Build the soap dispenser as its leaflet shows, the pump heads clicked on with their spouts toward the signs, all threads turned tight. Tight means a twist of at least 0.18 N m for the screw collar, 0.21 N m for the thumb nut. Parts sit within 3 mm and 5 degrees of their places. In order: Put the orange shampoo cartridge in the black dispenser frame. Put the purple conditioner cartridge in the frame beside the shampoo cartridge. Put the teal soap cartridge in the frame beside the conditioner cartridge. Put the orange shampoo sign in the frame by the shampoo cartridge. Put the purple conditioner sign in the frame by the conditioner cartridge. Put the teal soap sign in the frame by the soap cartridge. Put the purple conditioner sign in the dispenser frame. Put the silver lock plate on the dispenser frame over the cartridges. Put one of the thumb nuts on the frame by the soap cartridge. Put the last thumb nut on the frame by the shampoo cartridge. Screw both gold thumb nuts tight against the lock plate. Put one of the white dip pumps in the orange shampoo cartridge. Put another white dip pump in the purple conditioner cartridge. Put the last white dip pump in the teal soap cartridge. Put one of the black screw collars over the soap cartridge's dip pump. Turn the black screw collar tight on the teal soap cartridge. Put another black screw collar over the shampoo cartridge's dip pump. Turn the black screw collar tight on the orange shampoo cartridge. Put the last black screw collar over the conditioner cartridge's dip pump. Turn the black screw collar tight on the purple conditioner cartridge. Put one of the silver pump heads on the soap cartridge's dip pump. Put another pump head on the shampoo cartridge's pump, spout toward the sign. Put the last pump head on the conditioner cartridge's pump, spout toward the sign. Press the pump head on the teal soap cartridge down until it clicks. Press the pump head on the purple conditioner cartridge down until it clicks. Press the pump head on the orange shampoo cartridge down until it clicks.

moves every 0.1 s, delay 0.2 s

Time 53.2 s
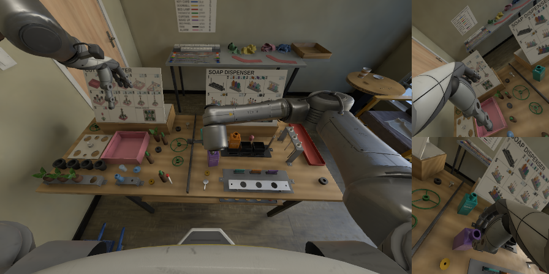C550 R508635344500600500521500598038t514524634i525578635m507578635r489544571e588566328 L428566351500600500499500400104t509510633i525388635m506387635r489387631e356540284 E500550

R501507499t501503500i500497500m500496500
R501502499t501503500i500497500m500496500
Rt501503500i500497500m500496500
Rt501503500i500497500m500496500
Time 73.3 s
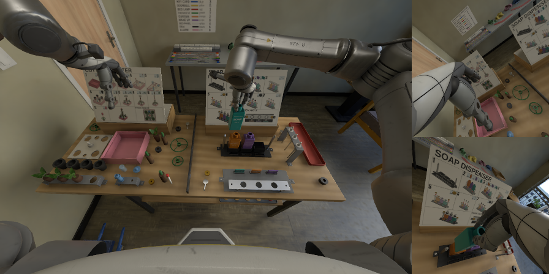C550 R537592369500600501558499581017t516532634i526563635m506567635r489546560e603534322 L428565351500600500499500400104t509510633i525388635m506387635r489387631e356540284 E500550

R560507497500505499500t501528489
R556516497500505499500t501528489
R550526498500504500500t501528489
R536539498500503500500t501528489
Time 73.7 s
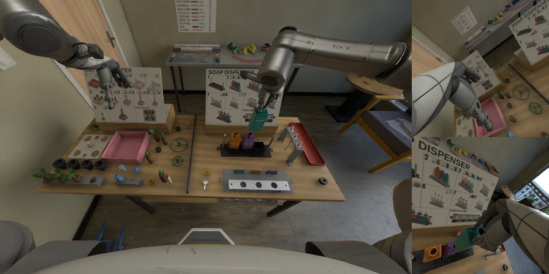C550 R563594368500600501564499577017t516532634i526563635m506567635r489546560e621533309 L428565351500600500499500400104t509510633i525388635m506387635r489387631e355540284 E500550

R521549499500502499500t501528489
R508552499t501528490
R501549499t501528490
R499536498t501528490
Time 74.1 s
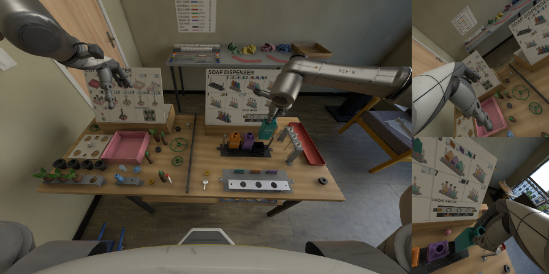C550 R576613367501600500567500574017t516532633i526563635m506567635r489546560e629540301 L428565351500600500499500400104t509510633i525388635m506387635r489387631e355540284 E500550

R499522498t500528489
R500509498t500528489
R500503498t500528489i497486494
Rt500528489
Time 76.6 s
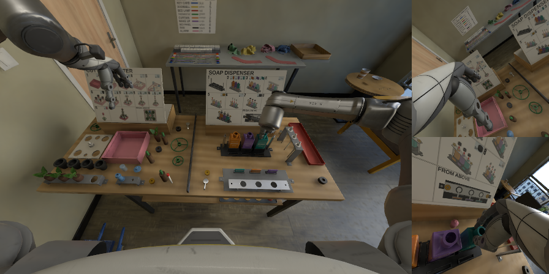C550 R576639369501600502566498575017t516532633i525563635m506567634r489546560e627556306 L428566352500600500499500400104t509510633i525388635m506387635r489387631e356540286 E500550

R501498498t503529489
R501497498t503529489
Rt503529490
Rt503529490
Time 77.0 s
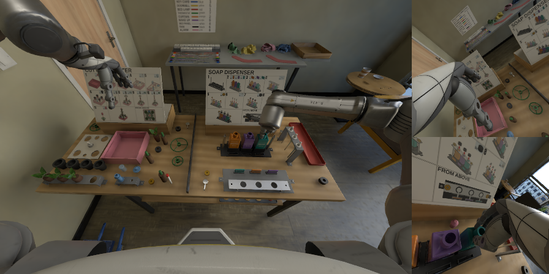C550 R576638367502600501566498575017t516532633i525563635m506567635r489546560e627555304 L428566351500600500499500400104t509510633i525388635m506387635r489387631e356540284 E500550

Rt503529490
Rt502522493i498489496m500489496
Rt501508498i499496499m500496499
Rt500499500i500501500m500500499
Rm500501500
Rt500499499
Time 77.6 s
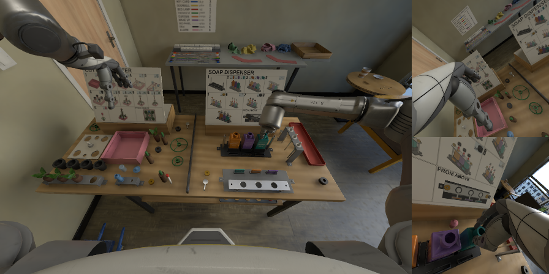C550 R576638367502600502566498575018t515531634i526564635m505568635r489546560e627555304 L428565351500600500499500400104t509510633i525388635m506387635r489387631e355540284 E500550

Ri500500499m500501500
Rt500498499i500503499m500503499
R500499499t499494500i500509500m500507500r500499503
Rt498491501i500516500m501510500r500498506
Rt498490501i500515501m501511501r500498508
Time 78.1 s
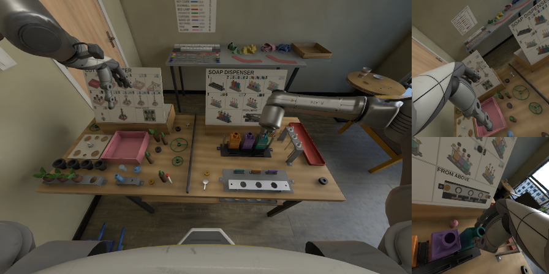C550 R576638367502600502566498575024t515529633i526567634m506571635r489546560e627555304 L428565351500600500499500400104t509510633i525388635m506387635r489387631e355540284 E500550

Rt498490500i500513500m501511500r500498507
Rt498490500i500510500m500511500r500499505
Rt498489500i500510500m500511500r500500503
Rt498489500i500511500m500511500
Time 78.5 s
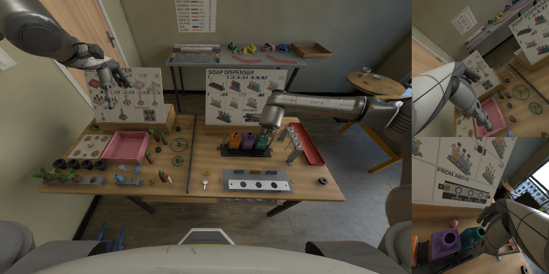C550 R576638367502600502566498575051t513517634i526584635m507584635r489543569e627555304 L428565351500600500499500400104t509510633i525388635m506387635r489387631e355540284 E500550

Rt498489500i500511500m500511500
Rt498489500i500511500m500511500
Rt498489500i500511500m500512500
Rt498489499i499509501m500511500
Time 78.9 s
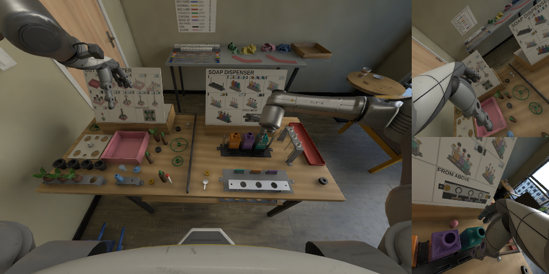C550 R576638367502600502566498575079t511503634i526598635m506598635r489544571e627555304 L428565351500600500499500400104t509510633i525388635m506387635r489387631e355540284 E500550

Rt499492499i500509500m500509500
hold
Ri500503499
hold
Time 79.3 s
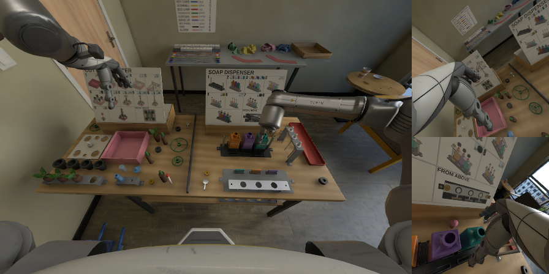C550 R576638367502600502566498575104t509490633i526610635m507611636r489544571e627555304 L428565351500600500499500400104t509510633i525388635m506387635r489387631e355540284 E500550

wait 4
R500497499
R500490499
R500482497500501500500
R497477487502508500500
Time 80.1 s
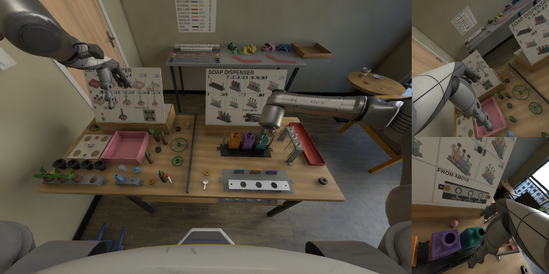C550 R576637367502600502566498575104t509490633i526613635m507612636r489544571e627555304 L428565351500600500499500400104t509510633i525388635m506387635r489387631e355540284 E500550

R493475475504516501500
R488480461506525502500
R485487450507532503500e487505513
R484491446508535504500e481500518
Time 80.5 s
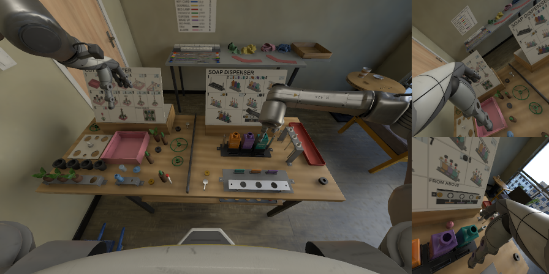C550 R574628361501600506578496563104t509490633i526613635m507612636r489544571e627551304 L428565351500600500499500400104t509510633i525388635m506387635r489387631e355540284 E500550

R484491446508535505500e477494520
R485493450507533505500e478491520
R487497456505529505500e480491518
R492506471503519504500e485493513
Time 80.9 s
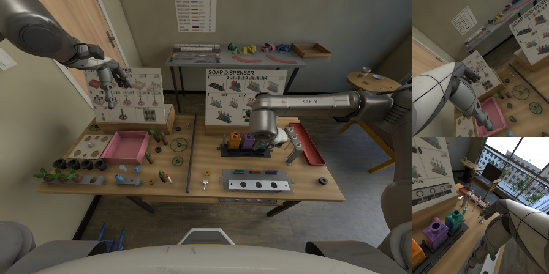C550 R567624339500598519599497517104t509490633i526613635m507612636r489544571e621551310 L428566351500600500499500400104t509510633i525388635m506387635r489387631e355540284 E500550

R496512485501509502500e490497509
R499509494e494499505
hold
hold
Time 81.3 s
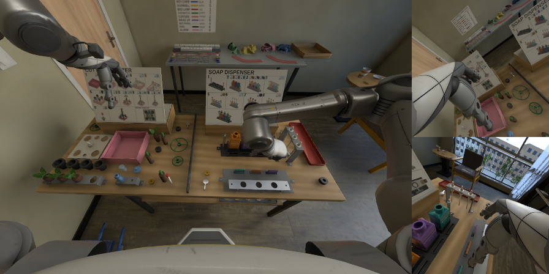C550 R564626329500597524600501493104t509490633i526613635m507612636r489544571e615548315 L428565351500600500499500400104t509510633i525388635m506387635r489387631e356540284 E500550

hold
hold
Ri499500500m500493500
Ri496500500m499468494
Ri493500500m499443471
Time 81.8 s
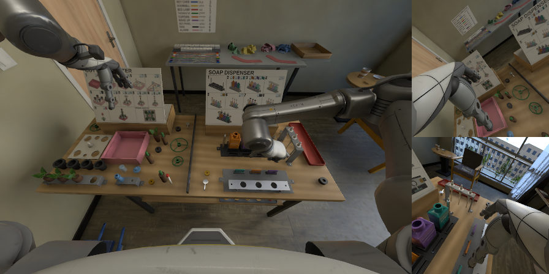C550 R564627329500597523600501493104t509490633i526613635m507612636r489544571e614549316 L428566351500600500499500400104t509510633i525388635m506387635r489387631e356540284 E500550

Ri492499500m500446452
Rm500468456
Ri497500500m501491473
Rm501497492
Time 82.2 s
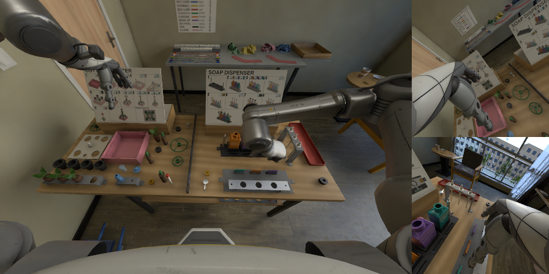C550 R564627329500597523600501493076t509490633i518612635m505552599r489544571e614549316 L428566351500600500499500400104t509510633i525388635m506387635r489387631e355540284 E500550

Rm500499495
R501501499t501504500i500499500
R501508499t501507501i500496501e497499503
R500516499t502510501i500492501e492497507
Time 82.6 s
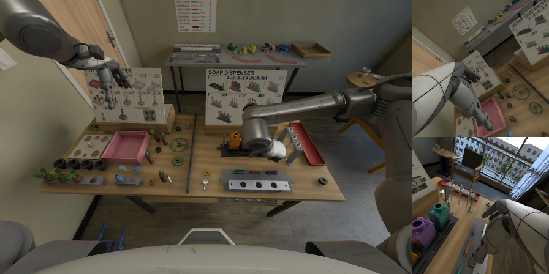C550 R564627329500597523600501493073t509490633i517612634m506547582r489544571e614549316 L428566351500600500499500400104t509510633i525388635m506387635r489387631e356540284 E500550

R500527499t502510500i500490500e487499510
R501536499t502511500i500489500e487508509
R501539499t501509500i499490500
R501537499t501504500i500495500
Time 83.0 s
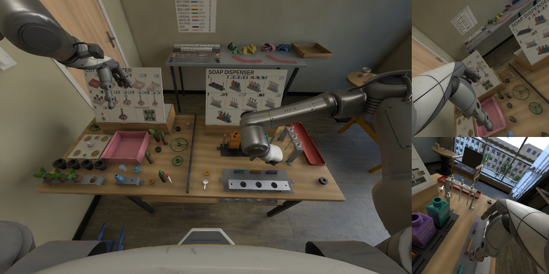C550 R564636329500597523600501493056t511502634i517601635m506547580r489544571e611548318 L428565351500600500499500400104t509510633i525388635m506387635r489387631e356540284 E500550

R501528498i500498500
R500518498t500509500i500491500m500500499r500500499
R500508499t500501500i500498500m501500500r500500501
R501502499t500509500i500490500m500500499r500500499
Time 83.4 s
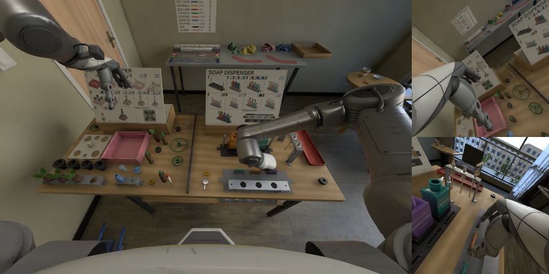C550 R564650329501597523600501493047t512508634i516595635m506547580r489544571e607557320 L428566351500600500499500400104t509510633i525388635m506387635r489387631e355540284 E500550

R501500499t499497500i500503500m500500501r500500501
hold
hold
hold
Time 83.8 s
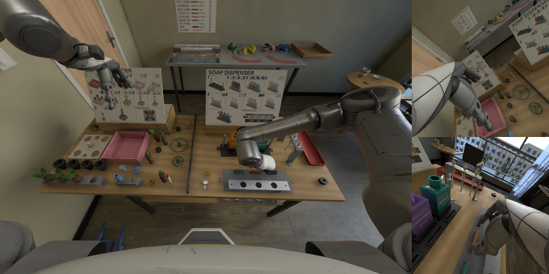C550 R564652329500597523600501493039t512513634i516589636m506547580r489544571e607559320 L428566351500600500499500400104t509510633i525388635m506387635r489387631e356540284 E500550

R501506499500501500500t500502500i500496500
R502513498i500495500
R502517498i500495500
R501516499500500500500t500502500i500495500
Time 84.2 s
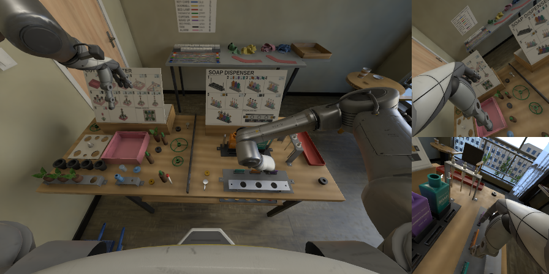C550 R564654329501597523600501492042t512511634i516590635m506547581r489544571e607560320 L428566351500600500499500400104t509510633i525388635m506387635r489387631e356540284 E500550

R501515499i500495500
R501514499i500495500
R500508499500500500500t500502500i500495500
R500502499t500502500i500495500
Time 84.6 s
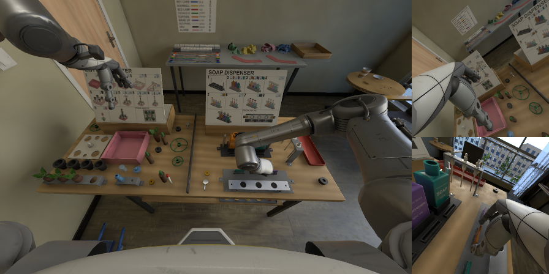C550 R564661329501597523600501492037t512513634i516584635m506547581r489544571e606565320 L428566351500600500499500400104t509510633i525388635m506387635r489387631e356540284 E500550

Rt501503500i500495500
Ri500499500
Rt501504500
Rt501504500
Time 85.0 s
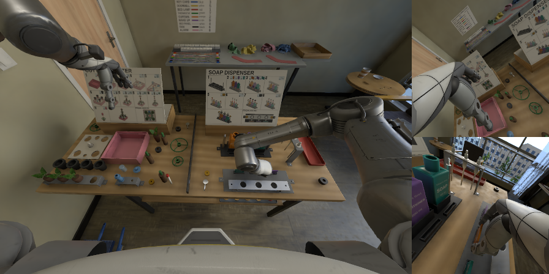C550 R564663329501597522600501492032t513515634i516580636m506547581r489544571e605566320 L428566351500600500499500400104t509510633i525388635m506387635r489387631e356540284 E500550

Rt501504500
Rt501505500
Rt500503499i500496499m500500499
Rt500509499i501489498m500500497r500500498
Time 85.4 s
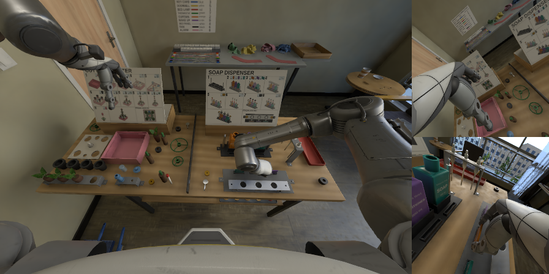C550 R564663329501597522600501492029t513518634i516581636m506547581r489544571e605566320 L428566351500600500499500400104t509510633i525388635m506387635r489387631e356540284 E500550

R501498499t501515497i502482496m500500496r500500497
R501493499t501517497i502482496r500500497
R500487500t501518497m500500497r500500497
R495481504t501518497m500500497r500500497
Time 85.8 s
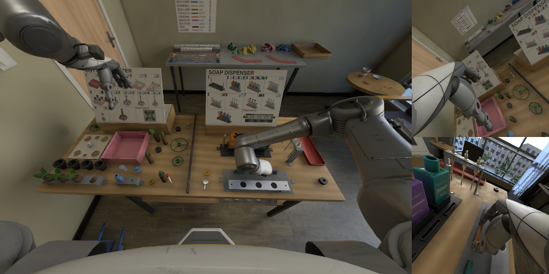C550 R564662329501597522600501492027t513520634i517578635m507547577r489544569e605566320 L428566351500600500499500400104t509510633i525388635m506387635r489387631e356540284 E500550

R489477511t501517497m500500497r500500497
R477482524t501517497m500500497r500501497
R466490535t501517497m500500497r500501497
R461494541t501517497m500500497r500501497
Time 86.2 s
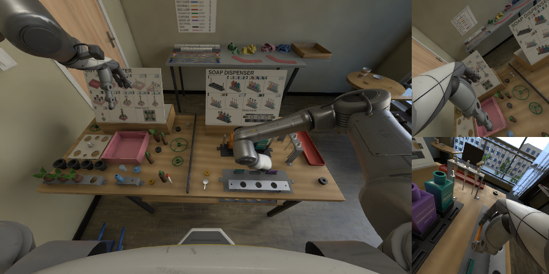C550 R561654332501597522600501492027t514520634i517578635m507547574r489544566e605561321 L428566351500600500499500400104t509510633i525388635m506387635r489387631e355540284 E500550

R461494541t501517497m500500497r500501497
R465499536t501517497m500500497
R471505530502499501500t501517497m500501498r500501498
R484511517t501517497m500501498r500501499
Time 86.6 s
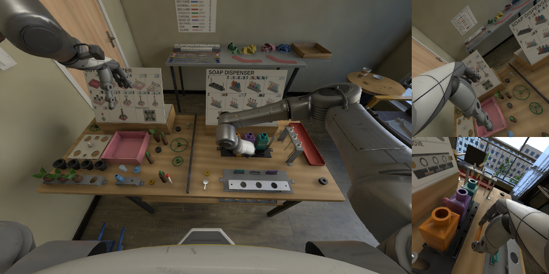C550 R545652350501598522600500492027t514520634i517578635m507547570r489545562e591561327 L428566351500600500499500400104t509510633i525388635m506387635r489387631e356540283 E500550

R496514505t501517497m500501499r500501499
R502510499t501517497
Rt501517497
Rt501517497
